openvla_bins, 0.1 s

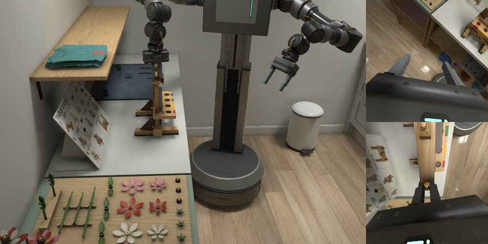R -122 -210 1617, -1 87 50, 96 -12 24, 13. L 408 -168 1590, -52 85 8, -58 -42 70, 82. Base. Camera 1734, 1 -86 -51

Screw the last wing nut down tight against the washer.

128 128 128 128 128 128 84 128 128 128 128 128 128 190 128 128 128
